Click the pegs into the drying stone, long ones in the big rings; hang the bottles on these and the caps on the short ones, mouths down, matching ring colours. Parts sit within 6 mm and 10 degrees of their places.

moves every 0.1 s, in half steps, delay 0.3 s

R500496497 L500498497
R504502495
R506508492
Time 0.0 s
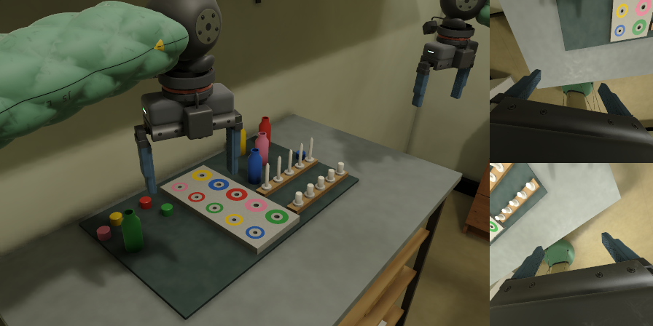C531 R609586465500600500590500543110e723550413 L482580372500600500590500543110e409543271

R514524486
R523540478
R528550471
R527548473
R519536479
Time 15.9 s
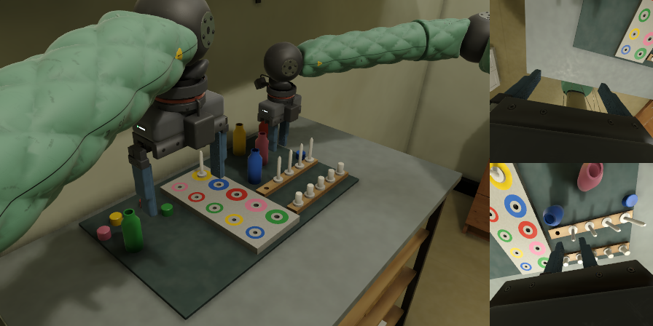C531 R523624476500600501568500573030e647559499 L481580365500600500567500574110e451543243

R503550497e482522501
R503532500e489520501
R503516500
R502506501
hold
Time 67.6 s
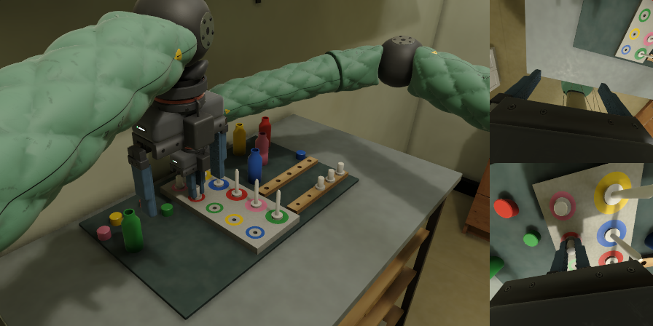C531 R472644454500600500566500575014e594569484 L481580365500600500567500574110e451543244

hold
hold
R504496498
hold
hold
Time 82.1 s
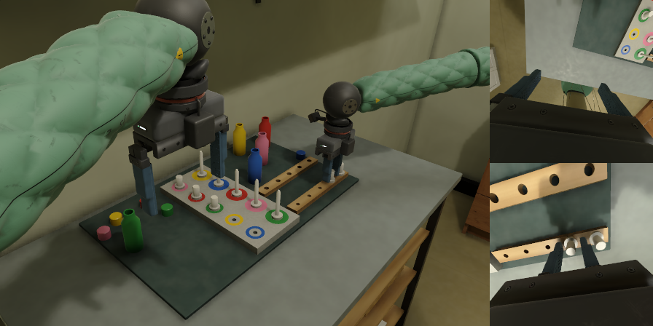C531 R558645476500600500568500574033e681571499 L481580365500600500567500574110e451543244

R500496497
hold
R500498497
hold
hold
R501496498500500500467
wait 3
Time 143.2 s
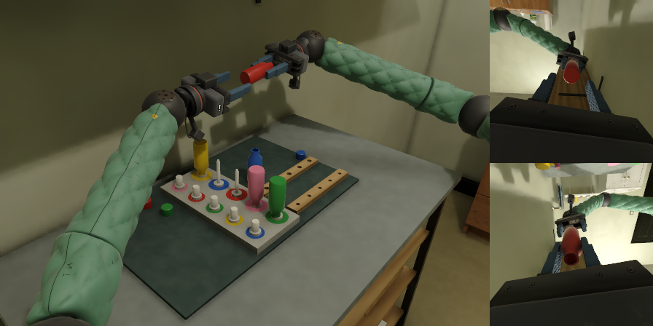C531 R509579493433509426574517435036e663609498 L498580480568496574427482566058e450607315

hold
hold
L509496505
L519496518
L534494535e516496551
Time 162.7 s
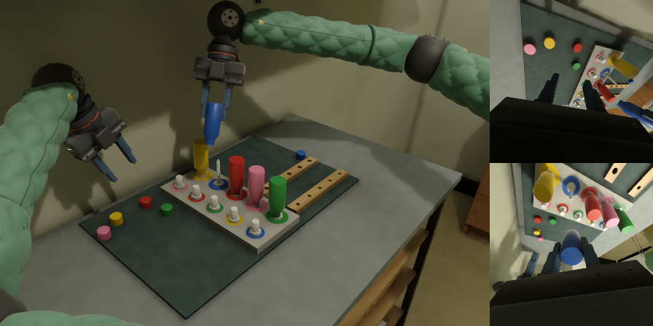C531 R483598463488591461599509489036e615569494 L436616435532593517561466572046e444575300

R507514511535482495500 L476550498484514533500
R507522511532484495500 L478564498489512527500
R506532512529486495500e476488488 L486574499493508518500
R505538507521490496500 L496566499
R503530503 L501546498
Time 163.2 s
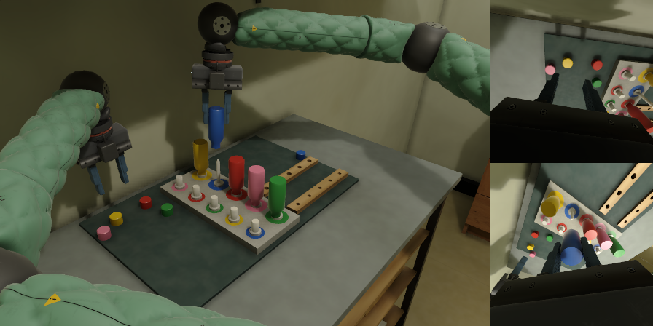C531 R484602467497599488600504507036e611562492 L429628435505600502576495565046e446571307

R503520500503498500500 L501524498
R504508501 L503510500
R504502498 L504502498499500502500
hold
hold
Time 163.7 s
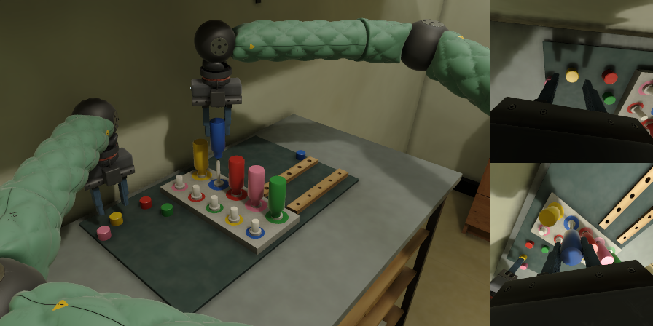C531 R485610468500600500599500514036e610560491 L427641435500600500577500563046e446576308

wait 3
R502496501 L503496503
hold
L504498501
R501496498
hold
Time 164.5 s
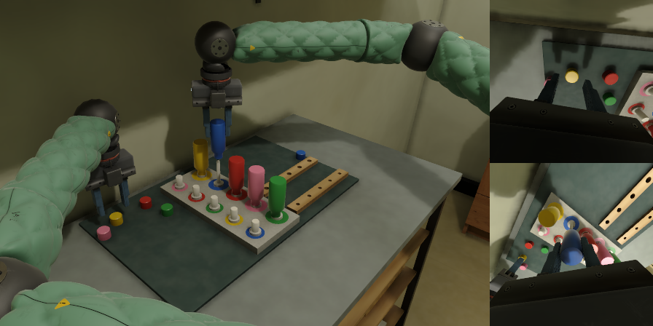C531 R485610468500600500599500514036e610560491 L427641435500600500577500563046e446576309

R501498498
R503510500 L503500500
R503524500 L503506500
R503542500 L503518500
R501554498 L503526500e505520519
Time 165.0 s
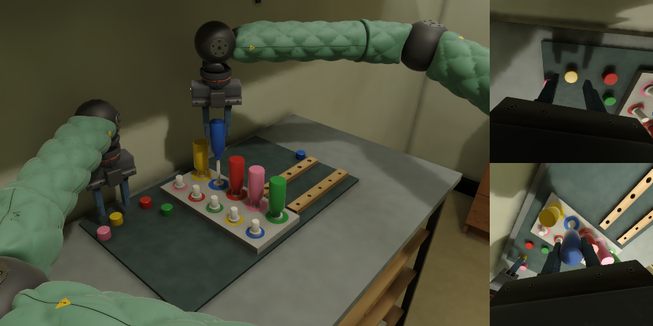C531 R485610468500600500599500514036e610560491 L427641435500600500577500563046e446576309

R501560498 L504524498e505516517
R501556498 L503516497
R504544498 L503508497
R504532498 L503504500
R501518498 L503500500
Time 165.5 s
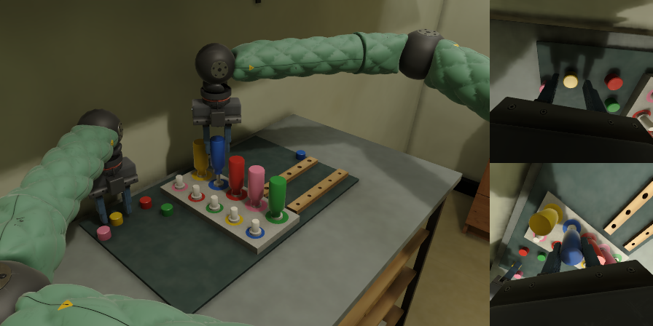C531 R484623468500600500599500514036e610566492 L428647435500600500577500563046e446578309

R501510498 L503500500
hold
R503500500500500500517 L501498498500500500477
hold
hold
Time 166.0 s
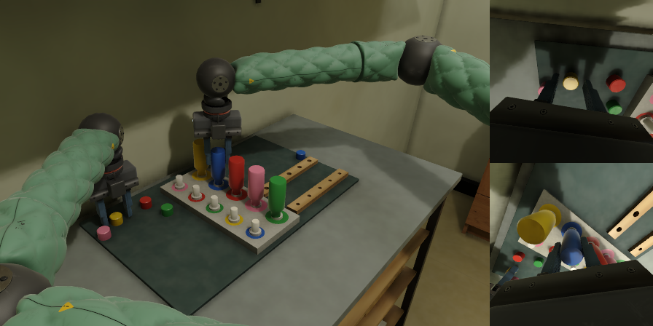C531 R485630468500600500599500514036e610570492 L428649435500600500577500563046e446579309

hold
R501494498 L503494500
R503482497 L503482500
R504468498 L503468500
R506440502 L508442499
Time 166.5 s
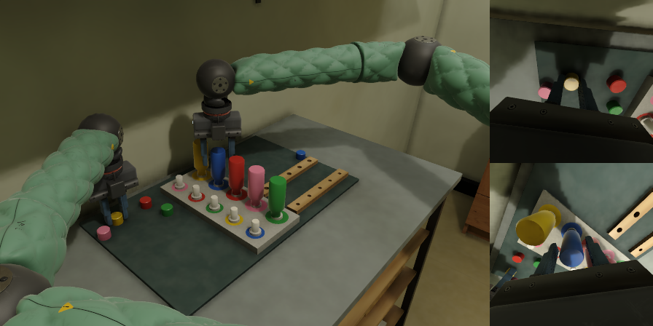C531 R485630468500600500599500514053e610570492 L428649435500600500577500563027e446579309

R512420507500498500493 L520422498500498500500
R537416524500490500500 L551420497500494500500
R563430543500484500500 L582438497500490500500
R584460562500480500500 L607464498500486500500
R590484567500476500500e577504523 L614486499498486499500e506494512
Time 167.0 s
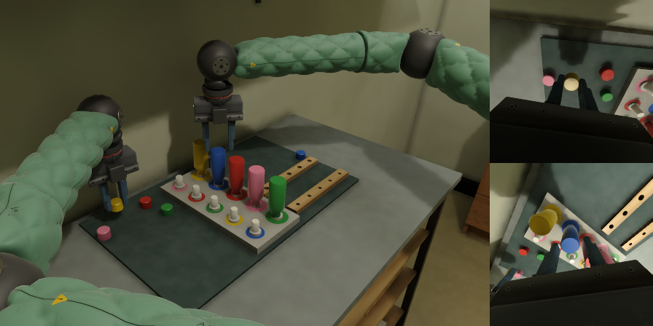C531 R486618469500600500599500515046e611565492 L430637435500600500577500564027e446574308

R595498571500474500500 L617498498498486499500
R593498567500474500500 L612498498501486498500
R591496565498476499500 L613498496501486498500
R593498567500476497500 L615498494501486498500
R593498567501476498500e579512510 L616498496498486499500
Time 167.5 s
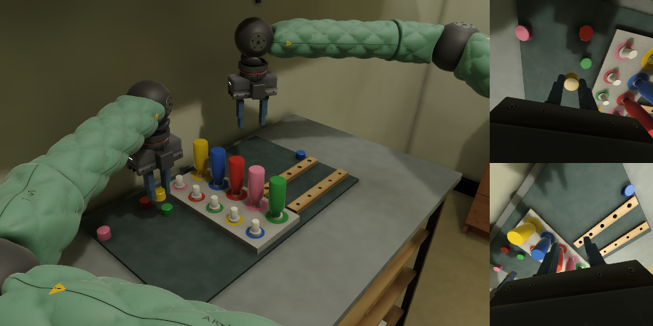C531 R507611485499600500594501534046e632563498 L457631434499600500569501573027e446569307

R591498565500476500500e575508506 L612498495498486499500
R591504565500476500500 L602498494500486500500
R585520560501476498500 L586500495501488498500
R562542544501482498500 L552506496
R538562526500490500500 L524516496
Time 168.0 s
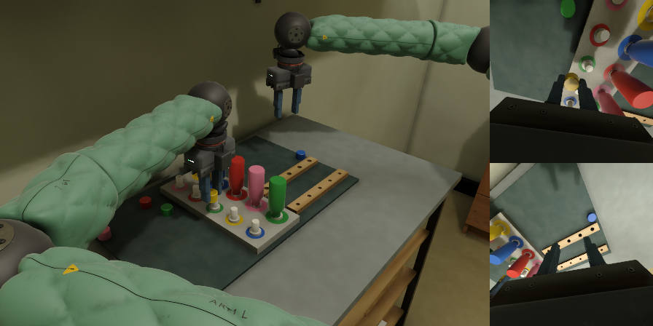C531 R531611502499600500584501554046e656565501 L486631433499600500559501581027e447568312

R517574511500496500500 L505514497
R506576502e493528502 L503508497500498500500
R501574496
R503570497
R503554497
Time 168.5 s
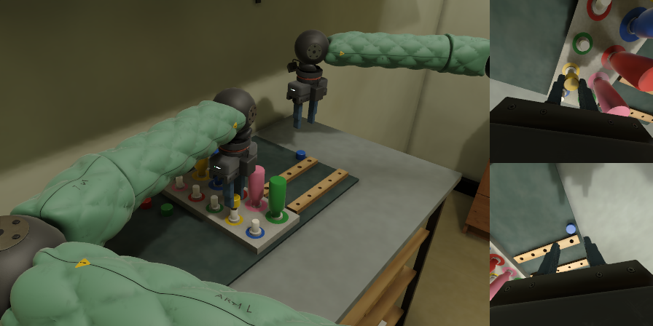C531 R543626511500600500578500563046e670572501 L495634433500600500555500583027e448570315

R500534497
R500516497
R500506497
hold
R500496497
